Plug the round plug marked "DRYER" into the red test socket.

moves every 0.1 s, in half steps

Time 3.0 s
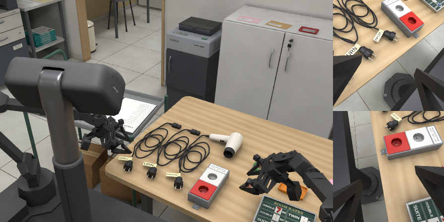C533 R565700454446576535552498585066 L469700495566575511512504401066

R500488504504500500500 L505486502500500496500
L513488503504506495500
L522492509508516494497
L536500513511528494500
L547506516513534495500
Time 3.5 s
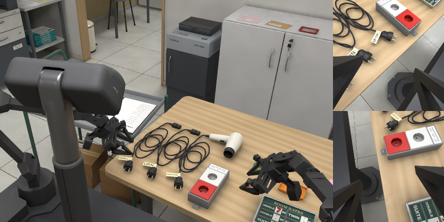C533 R565700454446576535552498585066 L471702495566574507501509400063

L554508517513538495500
L557510515512542496496
L557510515512542498500
L558510517512542498500
L559510514512542498500
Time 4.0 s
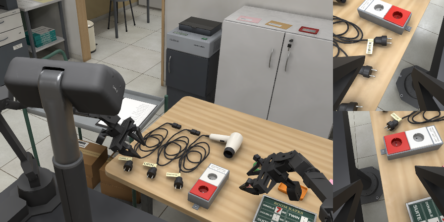C533 R565700454446576535552498585066 L480708497565576494470519407059

L559512514514544497497
L560512516514544497500
L558512517514544497500
L558512517514544497500
L557512518514544497497
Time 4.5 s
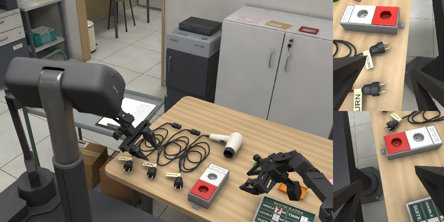C533 R565700454446576535552498585066 L490714499560578481442527423053

L558512520515544499500
L556514521517546498500
L556514521518546500500
L555516523518546500496
L558516520517546498500
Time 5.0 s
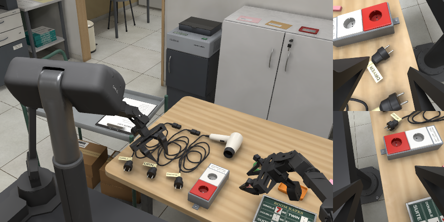C533 R565700454446576535552498585066 L499720501550582472420532449049

L558518517517548498500
L559520514519548497500
L559520514519548497497
L558522513519550497500
L558526513517550498500
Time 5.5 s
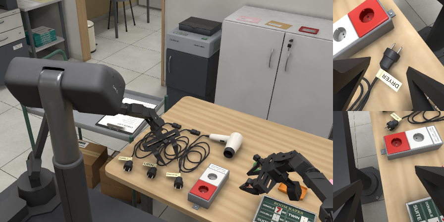C533 R565700454446576535552498585066 L508728504539586466408534481046

L557526514517546498500
L554526513517542498497
L548518509514536497500
L541512506512530496500
L531502504509522495500
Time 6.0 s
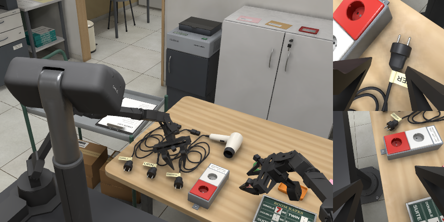C533 R565700454446576535552498585066 L515736506528589465406533508043

hold
hold
hold
L511482499502502495500
L503496494501502497500
L495514487499502498500
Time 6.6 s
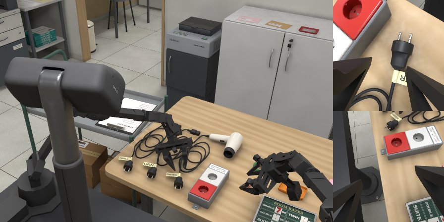C533 R565700454446576535552498585066 L516738506527590465406533511043

L495532482
L499542480
L506540481499502498500
L510532484
L511524486
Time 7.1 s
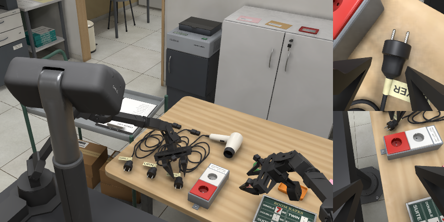C533 R565700454446576535552498585066 L515747504526590464406532512043

L511516487
L510510488
hold
L507496492
hold
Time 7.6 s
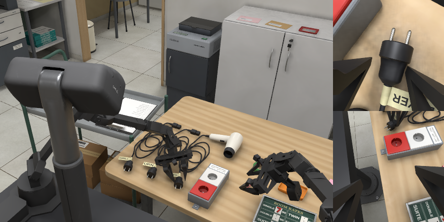C533 R565700454446576535552498585066 L516750503526590464406532512043

hold
L506490495501502497460
L506490495501502497460
L506490495501502497471
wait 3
L512450498515504490500
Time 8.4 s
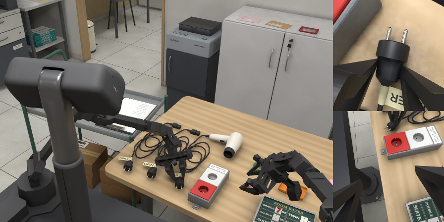C533 R565700454446576535552498585066 L516750503526590464406532512028

L520414499529508483500
L523390497542510476500
L528376492546512472500
L527386486547514473500
L527398482548514475500
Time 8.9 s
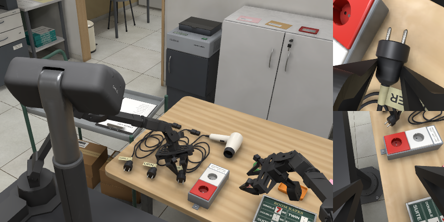C533 R565700454446576535552498585066 L518740502532593483410535525028

L528404481548516475500
L531406477548516475500
L534408474548516475500
L535410471548514475500
L537414467548516475500
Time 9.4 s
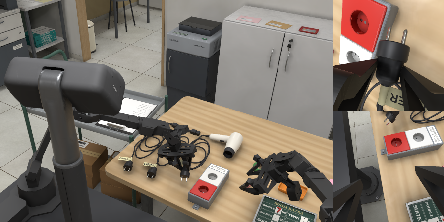C533 R565700454446576535552498585066 L523730498541591508417534544028

L538422465546516476500
L538440465547518478500
L536456466546518481500
L535462464546518481500
L534468465546518481500
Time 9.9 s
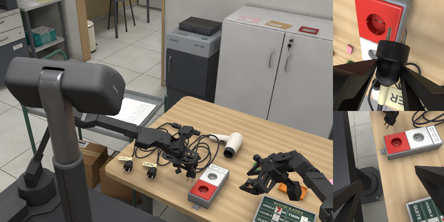C533 R565700454446576535552498585066 L528724492552581529425526561028

L533476463547520482500
L531480464547520482500
L530480467547520482500
L528482467547518482500
L526484471545518483500
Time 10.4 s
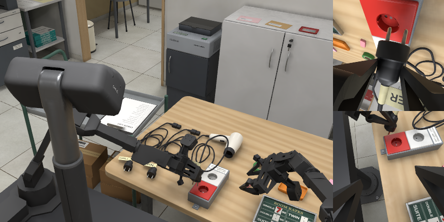C533 R565700454446576535552498585066 L533723486563564544434514574028

L520486474542516485500
L515486481530514489500
hold
hold
L505482497504502495500
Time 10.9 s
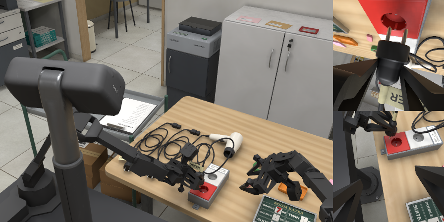C533 R565700454446576535552498585066 L536723483570551550440503580028

L503484496
hold
hold
L506486495508502489500
L511490494516502483500
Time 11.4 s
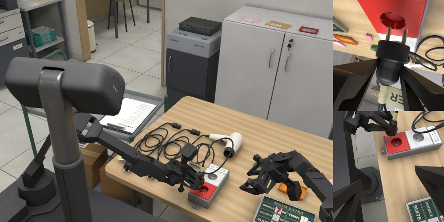C533 R565701454446576535552498585066 L536723483570550551440503580028

L514494493523502479500
L517496489527504477500
L519494485526504476500
L523492484524504476500
L520496487519504481500
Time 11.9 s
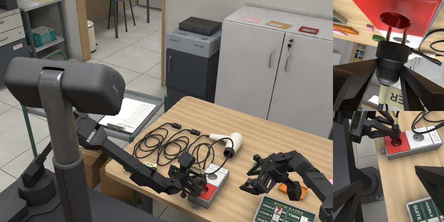C533 R565701454446576535552498585066 L538726483575533557440501580028

L519496488
hold
L515478490504502491500
hold
hold
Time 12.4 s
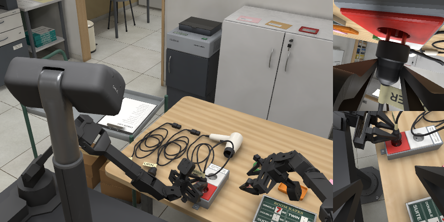C533 R565701454446576535552498585066 L539730483577528558440497580028

L516476487502502490500
L519484485503502489500
L518492486
L515494490
L512492492501500493500
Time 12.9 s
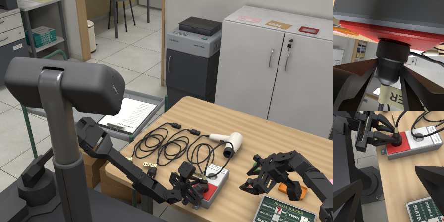C533 R565701454446576535552498585066 L540732482577527558440497580028

L510490493500500496500
L509486495
hold
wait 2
L503504494499500498500
L497522495498498501500
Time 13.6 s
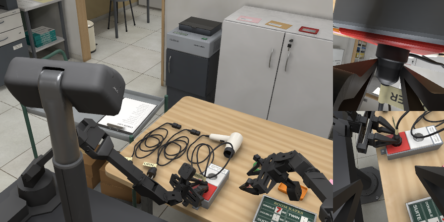C533 R565701454446576535552498585066 L540734482577526558440497580028

L490546494496498505500
L483568498494496510500
L475582499494496514500
L469598500491494518500
L463612503492494524500
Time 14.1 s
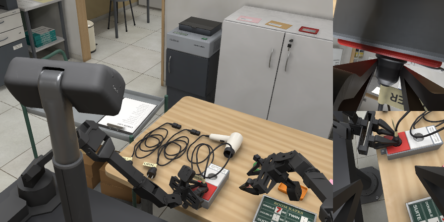C533 R565701454446576535552498585066 L540736482576526559439498579028

L457624504492494529500
L452632511491494527500
L446638517488492524500
L446640517
hold
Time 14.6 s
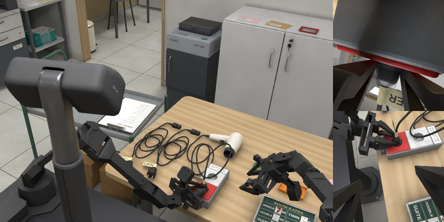C533 R565701454446576535552498585066 L540737482576526559439501579028

L451628510493494531500
L454624503496496531500
hold
L454624503494496532500
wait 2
L473578500496498518500
L492532497497500508500
L508484494501502497500
L520442492504504487500
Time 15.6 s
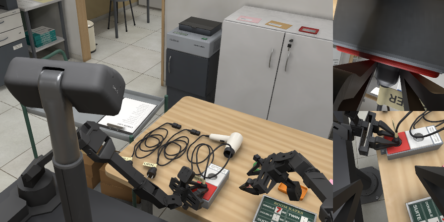C533 R565701454446576535552498585066 L540737482576526559439499579028

L524430490505504484500
L526426489
hold
hold
L520446490503504487510
L513464491503502492522
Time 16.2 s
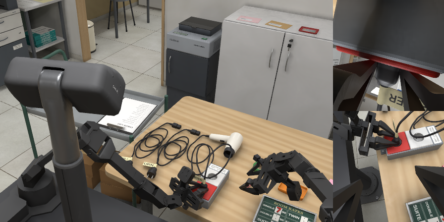C533 R565701454446576535552498585066 L540737482576526559439499579028

L512468492
hold
L508476494
L504472491499500494516
L485452476498500492500
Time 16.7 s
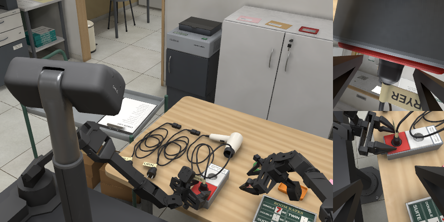C533 R565701454446576535552498585066 L540736482577525559440499580066

L462428457497500490500
L442406440
L436390432
L438398437
L446412452
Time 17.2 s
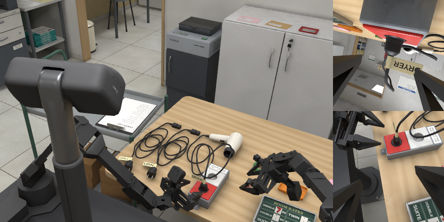C533 R565701454446576535552498585066 L530728473577524558440500580066

L464430469
hold
hold
hold
hold
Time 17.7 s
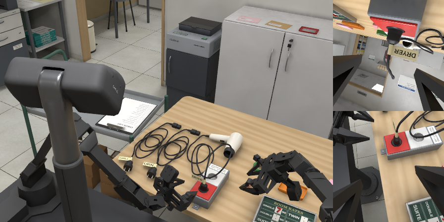C533 R565701454446576535552498585066 L525724469577524559439500580066

hold
hold
hold
hold
hold
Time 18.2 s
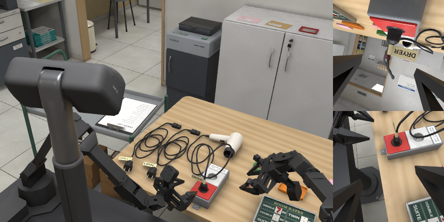C533 R565701454446576535552498585066 L525724469577524559439500580066

hold
hold
hold
hold
hold
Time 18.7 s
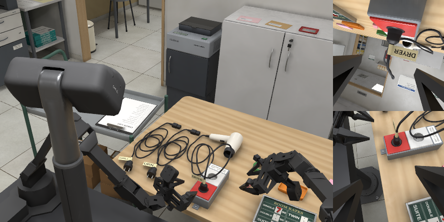C533 R565701454446576535552498585066 L525724469577524559439500580066

done
